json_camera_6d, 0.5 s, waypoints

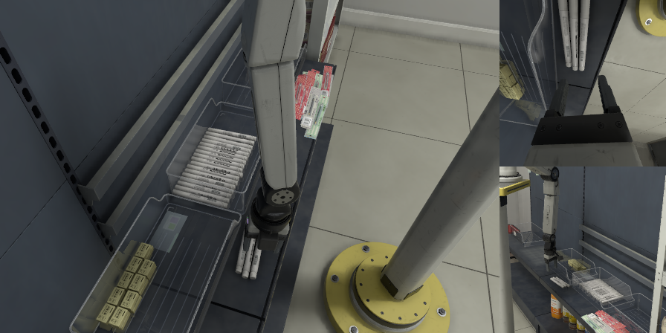R 22 151 704, -12 67 73, 99 9 9, 46. Camera 719, 1 -66 -75
{"arm": {"position": [0.022, 0.151, 0.704], "rotation": [0.005, -0.739, 0.674, 0.993, 0.085, 0.086], "gripper": 0.046}}

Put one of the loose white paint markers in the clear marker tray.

{"arm": {"position": [0.017, 0.164, 0.724], "rotation": [0.184, -0.715, 0.674, 0.974, 0.225, -0.028], "gripper": 0.046}}
